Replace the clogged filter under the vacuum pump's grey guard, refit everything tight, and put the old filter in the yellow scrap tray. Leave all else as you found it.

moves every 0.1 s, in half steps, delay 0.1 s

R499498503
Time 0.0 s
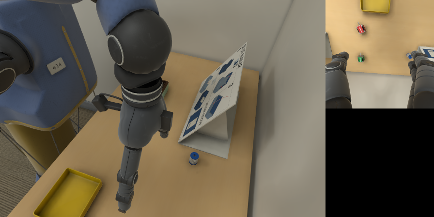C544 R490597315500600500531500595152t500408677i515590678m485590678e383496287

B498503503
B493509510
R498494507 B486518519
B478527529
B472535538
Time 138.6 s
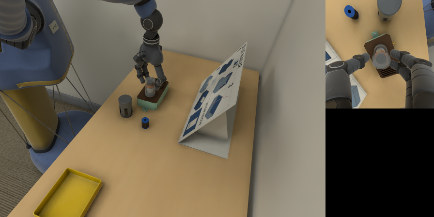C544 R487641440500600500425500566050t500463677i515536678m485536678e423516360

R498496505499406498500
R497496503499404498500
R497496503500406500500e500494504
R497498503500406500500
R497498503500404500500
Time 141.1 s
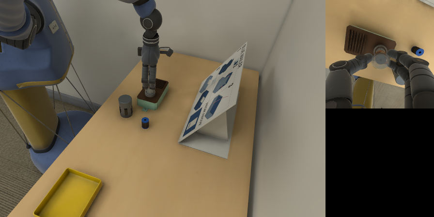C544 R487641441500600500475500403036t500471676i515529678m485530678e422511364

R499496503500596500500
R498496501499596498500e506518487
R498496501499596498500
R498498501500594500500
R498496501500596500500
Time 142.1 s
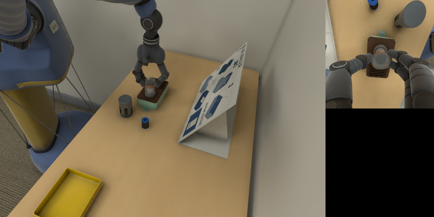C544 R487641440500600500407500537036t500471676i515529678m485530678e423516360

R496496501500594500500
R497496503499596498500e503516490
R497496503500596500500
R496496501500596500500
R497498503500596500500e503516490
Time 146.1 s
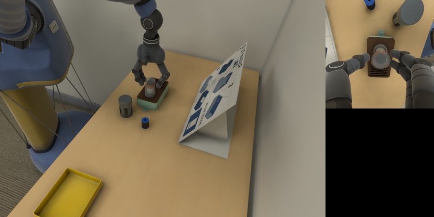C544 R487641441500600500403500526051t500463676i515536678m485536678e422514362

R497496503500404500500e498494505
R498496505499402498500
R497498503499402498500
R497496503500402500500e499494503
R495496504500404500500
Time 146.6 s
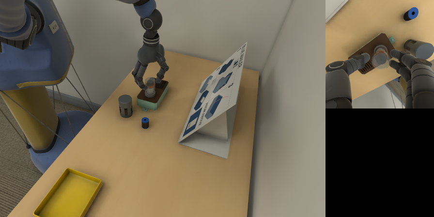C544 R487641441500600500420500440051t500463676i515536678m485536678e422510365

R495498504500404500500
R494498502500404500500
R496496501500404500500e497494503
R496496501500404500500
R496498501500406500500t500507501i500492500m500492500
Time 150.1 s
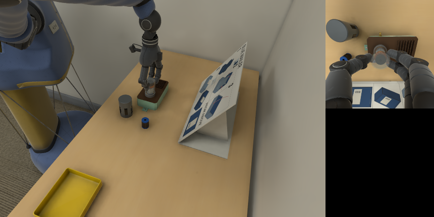C544 R486642440500600500549500587036t500470676i515529678m485529677e424521357

R495496504500584500500
R495496504500562500500
R497496499500534500500
hold
R500496496i500492497m500483496
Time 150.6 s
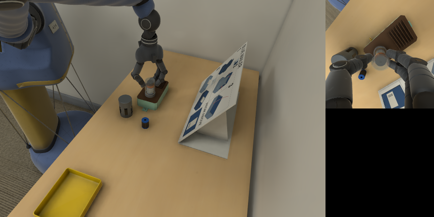C544 R486642441500600500590500543035t500471676i515526677m485531678e425523356

hold
Rt500509498i500496499m500491498
Rt500501500i500499500m500499500
R500494496t500499500i500501500m500501500
Rt500498500i500503500m500502500
Rt500497500i500504500m500503500
Rt500493500i500508500m500507500
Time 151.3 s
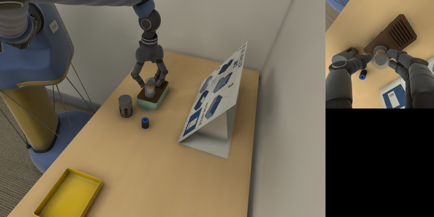C544 R486641440500600500591500542041t500468676i515530678m485533678e424523356

Rt500492500i500511500m500506500
Ri500510500
Rt500497500i500504500m500501500
Rt500498500
Ri500499500
hold
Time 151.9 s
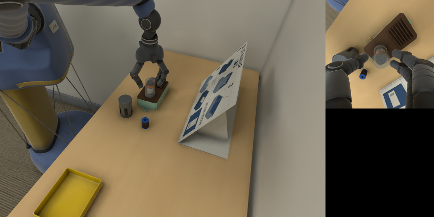C544 R486641440500600500591500541058t500459676i515540678m485539678e424523356

R498490501t500497500i500502500m500503500
R498480501
R497462503
R497440503e471458513
R486434492i500501500e455456506
R465442475
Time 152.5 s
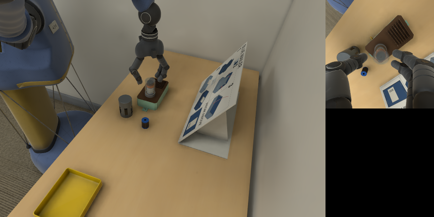C544 R486634440500600500591500541063t500457676i515542678m485542678e421518357

R440464454
R423488437
R418510435
R425528443e443574430
R441542456e460566447
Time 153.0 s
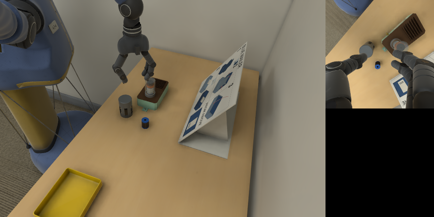C544 R470627427501600501591499541063t500457676i515542678m485542678e401523344

R462548474e475532473
R481542488e488504496
R490530497e496494501
R496516500e498496501
R498504501e497502499
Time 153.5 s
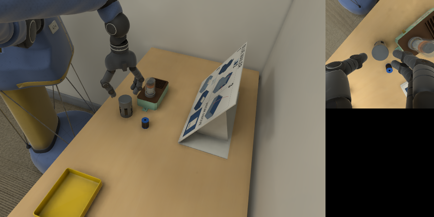C544 R462638420500600500591500541063t500457676i515542678m485542678e395529337

hold
hold
hold
R497516503e501496502
R497536503e505486509
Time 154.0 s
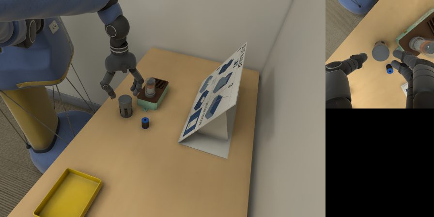C544 R462639420500600500591500541063t500457676i515542678m485542678e395528338

R496546501e510500505
R498546501e515522494
R496536501
R498522501t500504500i500496500m500496500
R496510501t500512500i500488500m500488500
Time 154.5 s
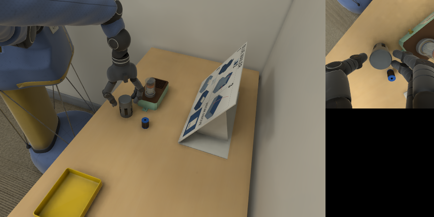C544 R462651420500600500591500541063t500457676i515542678m485542678e399528339

Ri500488500m500488500
Rt500501500i500499500m500498500
Rt500504499i500498499m500498499
R499498503t500510497i500494498m500494498
Rt500513496i500491497m500491497
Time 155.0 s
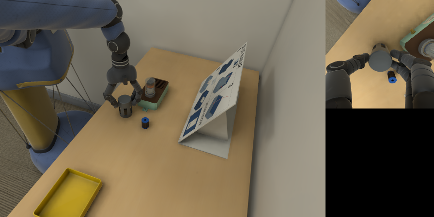C544 R461652420500600500591500541049t500464676i515535678m485535678e399529339

R499494503
R499478503t500514497i500488498m500488498
R499458503m500488498
R500430504
R505404507e462450519
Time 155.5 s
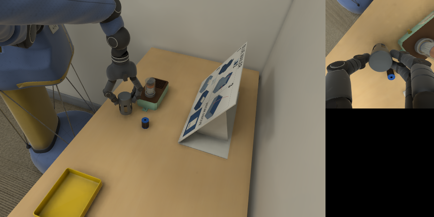C544 R462647420500600500591500541046t500465676i515534678m485534678e397527339

R515392516e468432534
R527390526
R545404539
R562422549
R571448557
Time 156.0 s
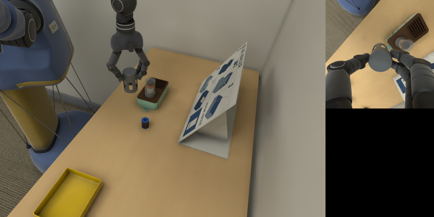C544 R469620427500600500591500541046t500465676i515534678m485534678e392509350

R570468559
R559488553
R543500539
R526508522
R511510511
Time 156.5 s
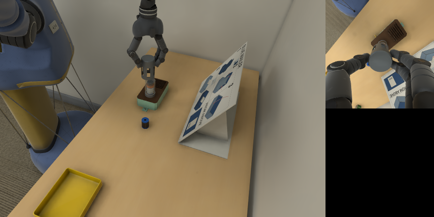C544 R485616439499600499591501541046t500465676i515534678m485534678e406498367

R502506506
hold
hold
hold
R500504500
R500512500
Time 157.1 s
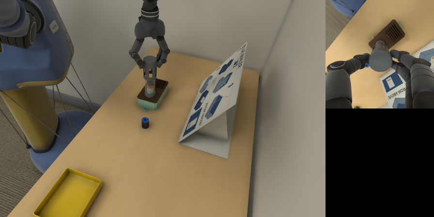C544 R486617440500600500591500542046t500465676i515534678m485534678e408499367

R500518500
R498522501
R497530503
R497542503
R498552501
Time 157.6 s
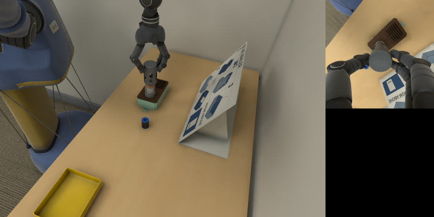C544 R486624440500600500591500541046t500465676i515534678m485534678e411501367

R498556501
R498552501
R496544501
R496530501
R497518503t500511497i500492498m500492498
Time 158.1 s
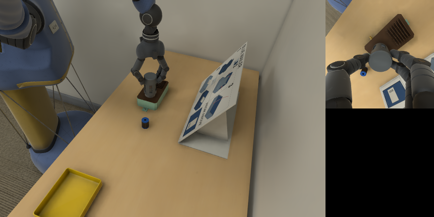C544 R486638440500600500591500541046t500465676i515534678m485534678e418506366

R499506503t500504499i500497499m500497499
Rt500499500i500501500m500501500
Rt500498500i500502500m500502500
Rt500497500i500503500m500503500
Rt500496500i500504500m500504500
Rt500493500i500506500m500507500
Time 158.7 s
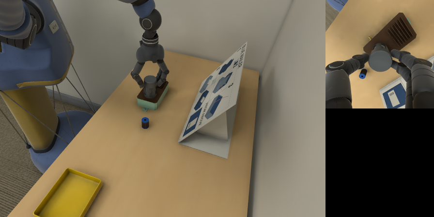C544 R486641440500600500591500541053t500462676i515537678m485537678e420508366

Rt500495500m500505500
hold
hold
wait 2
R496484501
R496468501
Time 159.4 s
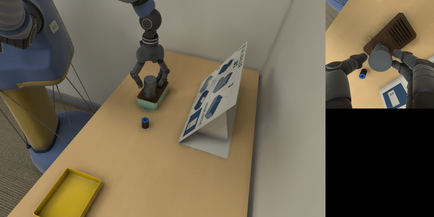C544 R486641440500600500591500541063t500457676i515542678m485542678e420508366

R499444503
R497426497t500504500i500496500m500496500e468482495
R495432470t500512500i500488500m500489500e455494478
R492452439t500504500i500497500m500497500
R489482408t500501500i500498500m500498500
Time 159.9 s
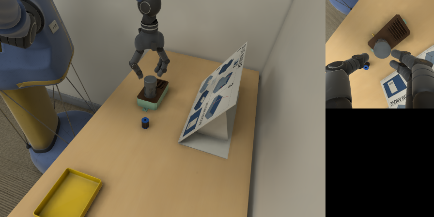C544 R486626436500600500591500541050t500464676i515536678m485536678e411504364

R487506392t500501500i500499500m500499500
R487532392t500508499i500493499m500494499
R488552402t500503500i500497500m500497500
R490574423t500502500i500498500m500497500
R493586447t500507499i500494499m500493499
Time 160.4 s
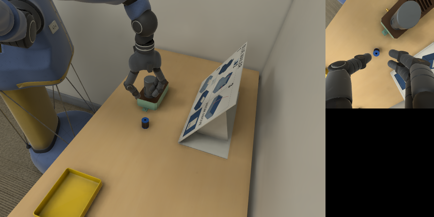C544 R484633409500600502591499541043t500467676i515532678m485533678e398514348

R495580470t500501500i500499500m500499500
R495564487t500506499i500495499m500496499
R495540498t500497501i500501501m500502501
R496524500
R498510501i500502501
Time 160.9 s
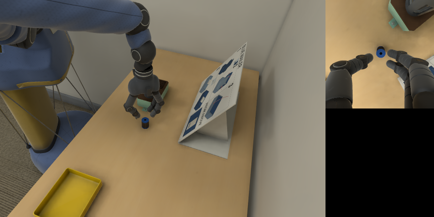C544 R483650403500600500591500541036t500471676i515529678m485529678e400524342

R498502501
Ri500501500
hold
R499498503
R499510503
R499524503
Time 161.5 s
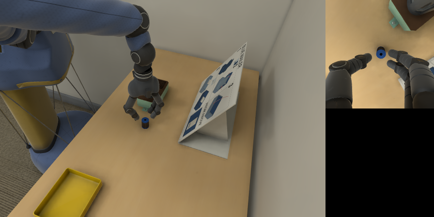C544 R483652403500600500591500541040t500468677i515530678m485530678e401525342

R497534503
R497536503
R498526501
R498516501
hold
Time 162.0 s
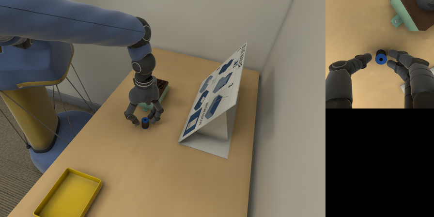C544 R483661403500600500591500541040t500468677i515531678m485530678e405529341

hold
Rt500504500i500495500m500495500
Rt500512500i500488500m500488500
R498500501t500512500i500488500m500487500
Rt500501499i500498499m500498499
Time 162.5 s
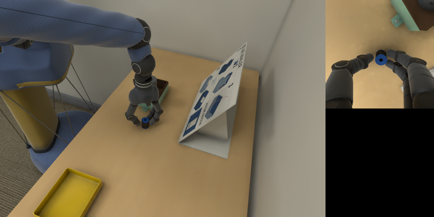C544 R483661403500600500591500541025t500476677i515523678m485523678e405529341

Rt500504498i500496498m500496498
Rt500510496i500493497m500493497
R497496503t500514495i500490497m500490497
Rt500512496
hold
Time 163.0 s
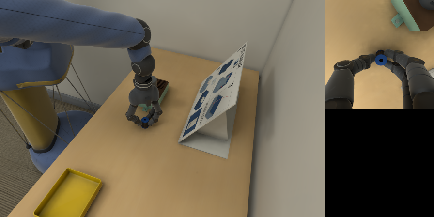C544 R483661403500600500591500541019t500479675i515520677m485521677e405529341

hold
R498480501
R498456501
R497422497
R493400492
R485388478
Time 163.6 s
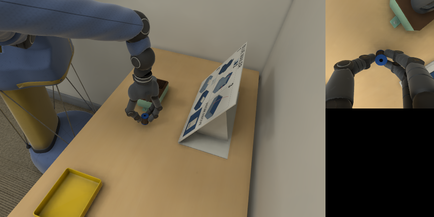C544 R483653402500600500591500541019t500479676i515520677m485520678e401526341

R475394462e434482489
R467406446e428496480
R460424434
R457444426
R457460426e427484500
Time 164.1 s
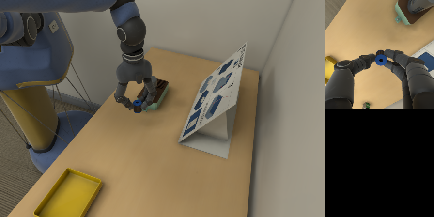C544 R476627390501600501591499541019t500479676i515520677m485520678e381523337

R456470423e422436532
R448474413e414408554
R443482406e415440536
R440492399e423486510
R440504394e431510494
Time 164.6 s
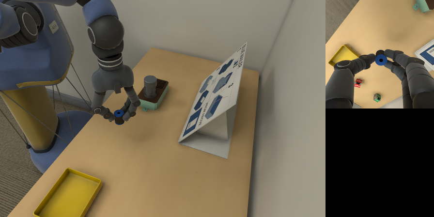C544 R464620368500600500591500542019t500479676i515520677m485520678e358510343

R440514394e440514493
R443526402e450516491
R448546413e463524486
R452562420e474530482
R464580439e489536476
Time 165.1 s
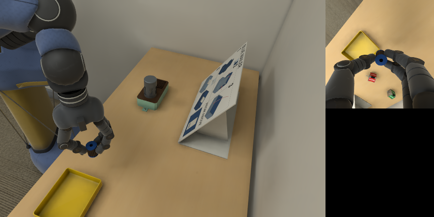C544 R449626340500600501591499541019t500479676i515520677m485520678e341513341

R475586458
R485576478
R493560492
R498540501
R499522503
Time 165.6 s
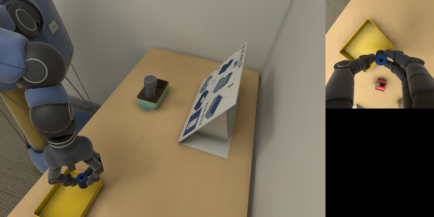C544 R444647329500600501591500541019t500479676i515520677m485520678e340522336

R499508503
hold
hold
R496498501
R479500495
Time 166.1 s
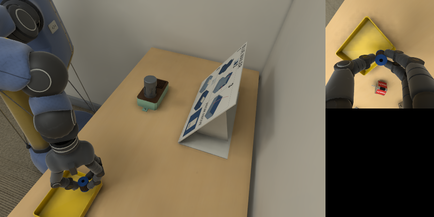C544 R444650329500600500591500541019t500479676i515520677m485520678e341523335

R459502488
R444508483
R443518481
R463530488
R486538497
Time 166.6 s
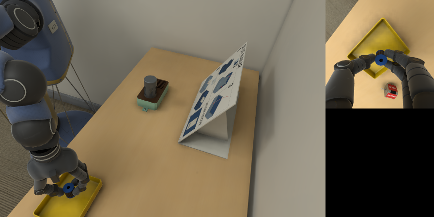C544 R433654325500600500591500541019t500479676i515520677m485520678e333522337

R498532501
R501520502t500508497i500493498m500493498
R499506503t500503499i500498499m500497499
Rt500499500i500501500m500501500
Rt500498500i500502500m500502500
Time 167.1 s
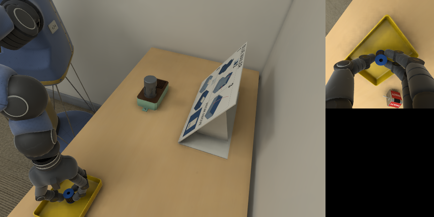C544 R432660325500600500591500541020t500478676i515521677m485521678e333525335

Rt500497500i500503500m500503500
Rt500496500i500504500m500504500
Rt500493500i500508500m500508500
Rm500506500
Rt500495500m500504500
